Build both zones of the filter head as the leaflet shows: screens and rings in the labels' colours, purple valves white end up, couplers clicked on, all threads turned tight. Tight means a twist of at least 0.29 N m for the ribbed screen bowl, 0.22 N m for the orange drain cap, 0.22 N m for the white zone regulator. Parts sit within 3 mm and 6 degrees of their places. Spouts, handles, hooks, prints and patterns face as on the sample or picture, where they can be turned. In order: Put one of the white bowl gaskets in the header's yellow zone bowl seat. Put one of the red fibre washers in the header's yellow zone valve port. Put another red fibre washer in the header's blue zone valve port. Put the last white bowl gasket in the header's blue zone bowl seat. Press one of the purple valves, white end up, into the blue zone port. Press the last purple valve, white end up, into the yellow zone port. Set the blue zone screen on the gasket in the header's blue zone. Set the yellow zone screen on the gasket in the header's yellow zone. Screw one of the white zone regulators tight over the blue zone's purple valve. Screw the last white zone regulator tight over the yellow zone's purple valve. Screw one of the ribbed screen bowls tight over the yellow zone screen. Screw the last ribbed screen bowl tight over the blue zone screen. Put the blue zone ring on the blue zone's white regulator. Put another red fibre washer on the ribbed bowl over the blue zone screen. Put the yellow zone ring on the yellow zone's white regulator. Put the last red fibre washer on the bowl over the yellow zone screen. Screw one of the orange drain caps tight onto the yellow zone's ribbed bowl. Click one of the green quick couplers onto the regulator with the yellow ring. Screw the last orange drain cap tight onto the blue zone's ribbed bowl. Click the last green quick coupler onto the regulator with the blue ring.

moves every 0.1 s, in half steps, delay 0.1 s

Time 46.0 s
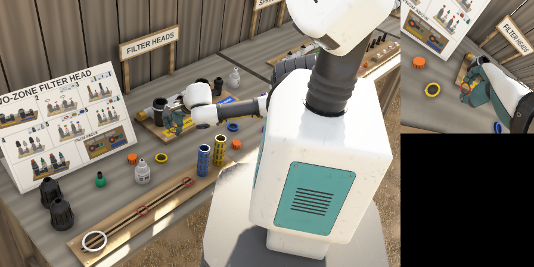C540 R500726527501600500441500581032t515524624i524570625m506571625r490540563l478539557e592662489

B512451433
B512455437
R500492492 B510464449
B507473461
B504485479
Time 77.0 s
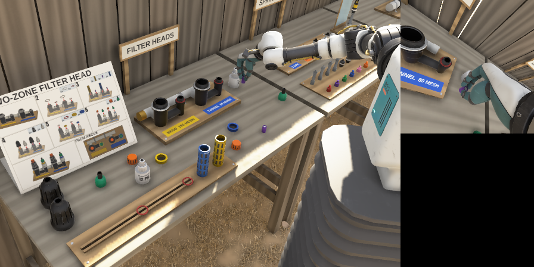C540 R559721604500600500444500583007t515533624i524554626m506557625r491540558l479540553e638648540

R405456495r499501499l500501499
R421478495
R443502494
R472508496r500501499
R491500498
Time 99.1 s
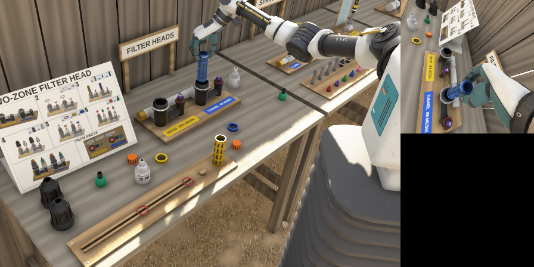C540 R518691586500600500402500480030t515524624i524569626m507569625r490543556l478541551e594645534

hold
hold
hold
hold
R503502493
R503506493
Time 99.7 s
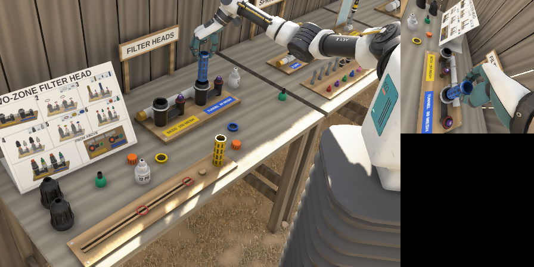C540 R518691586500600500402500480030t515524624i524569626m507569625r490543556l478541551e596646535

R503508493
R505506495
R505506495
R503506497
R501508496
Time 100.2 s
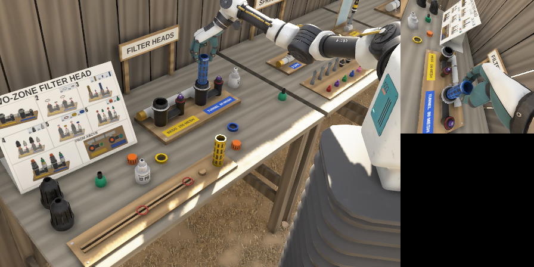C540 R519694585501600500402501480030t515524624i524569626m507569625r490543556l478541551e596647534

R501506496
R503506495
R503506497
R503508495
R503506495
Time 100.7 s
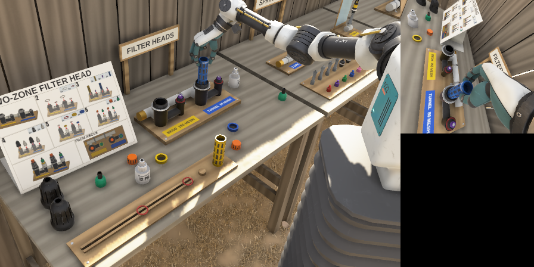C540 R518697585500600500402500480030t515524624i524569626m507569625r490543556l478541551e595647533

R503508495
R503508497
R503506495
R503506495
R503506495
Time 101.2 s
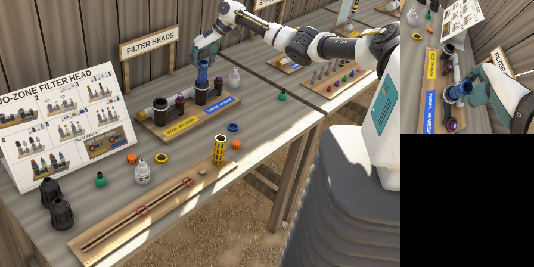C540 R518700585500600500402500480030t515524624i524569626m507569625r490543556l478541551e594648533

R503506497
R505506497
R505506495
R503508495
R503508495
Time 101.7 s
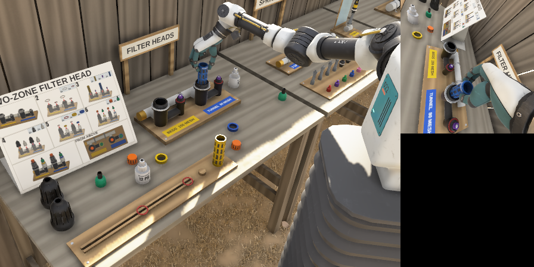C540 R518703585501600500402501480030t515524624i524569626m507569625r490543556l478541551e593648532

R503506495
R503506495
R503506495
R503506495
R503506495
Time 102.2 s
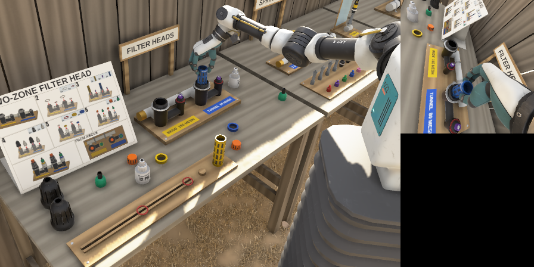C540 R518706585501600500402500480030t515524624i524569626m507569625r490543556l478541551e591648531

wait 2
R505496495
hold
Rt501514497i499492498m499492498
Rt501506499i499497499m500497499
R503494495t500499500i500501500m500501500
Rt500497500i500503500m501503500
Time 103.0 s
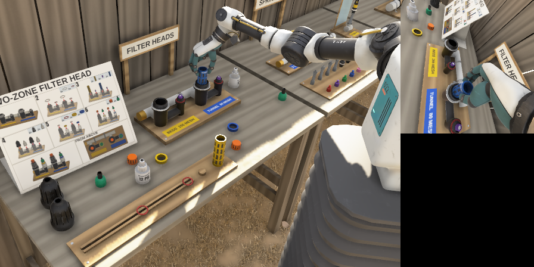C540 R518707585500600500402500480030t515523624i524569626m506568625r490543556l478541551e590647531

Rt500496500i500505500m500505500
Rt500493500i500509500m500509500r500498504l500500502
Rt500495500i500507500m500507500l500499503
Ri500503500m500503500r500498507l501498506
Rr500500504
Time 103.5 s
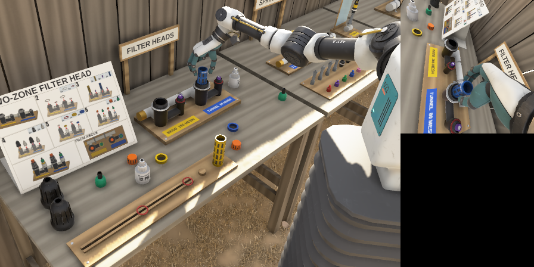C540 R518707586501600500402500480047t515516624i524578626m507578626r490541559l478541553e590647531

Rr500500503l500500503
Rt500501500r500500502l500500502
R505494493r500500502l500500502
Rr500500502
Rr500500502
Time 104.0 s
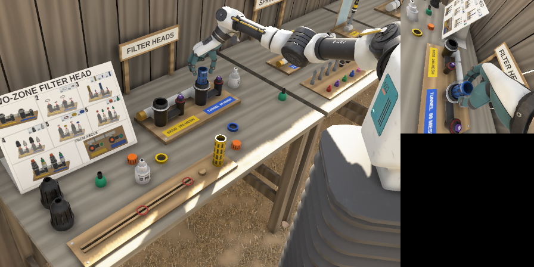C540 R518707585500600500402500480046t515516624i524577626m507577626r490541564l478540558e591648531

Rl501500501
Rr500499501
hold
R505484493t500496500i500504500m500504500
R505456487
R508442472
R513458448
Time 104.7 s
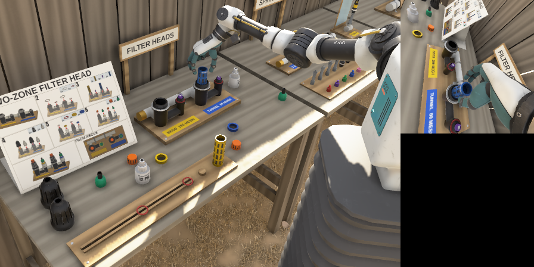C540 R518704584500600500402500480051t515514624i524580626m507580626r490540566l479540559e594649532

R517482429
R516496416
R518506406
R518514398
R517516394
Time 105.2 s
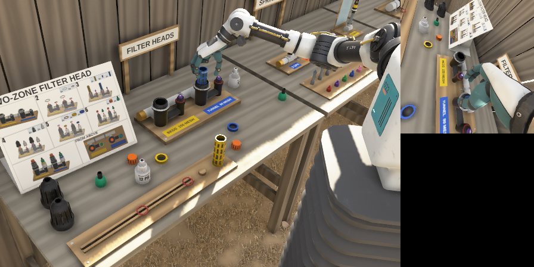C540 R523700563501600501402501480053t515513624i524581626m507581626r490540566l479540559e620654537

R517516394
R518516398
R518518398
R517518396
R516518398
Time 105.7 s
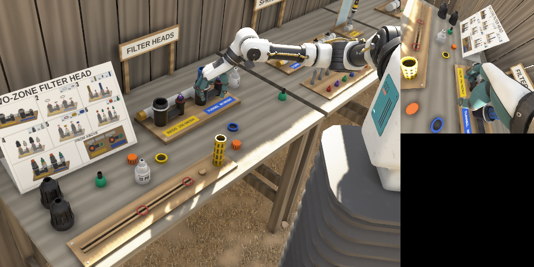C540 R527705538500600500402500480053t515513624i524581626m507581626r490540566l479540559e630658535

R516516398
R517516396
R516518398
R515516404
R512512419
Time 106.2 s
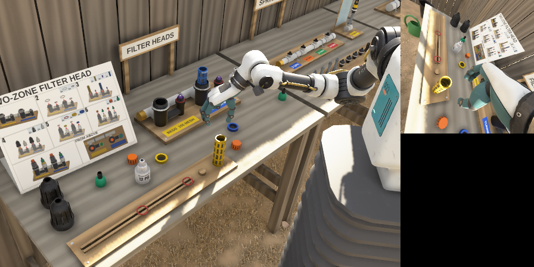C540 R532710511500600500402500480054t515513624i524581626m507581626r490540566l479540559e633677516

R508508445
hold
R499500496
hold
R500498498
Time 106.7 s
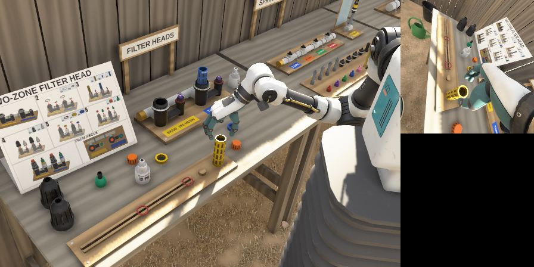C540 R534712500500600500402500480054t515513624i524581626m507581626r490540566l479540559e633686501

hold
hold
R497500497
R496500499
hold
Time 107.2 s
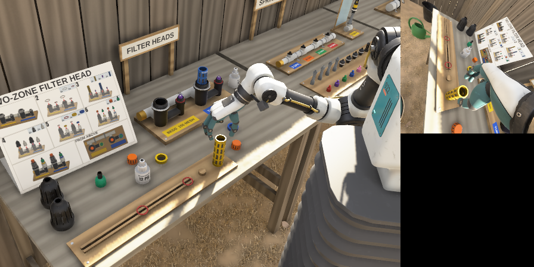C540 R534713500500600500402500480054t515513624i524581626m507581626r490540566l479540559e633687501

hold
hold
R502502502t500502500i499499500m500499500
R505508505t500507499i499497499m500497499r500500499l500500499
R503522505t500502500i500497500m500497500r499500500l500499500
R500534502t500506500i500497500m500497500r500500499
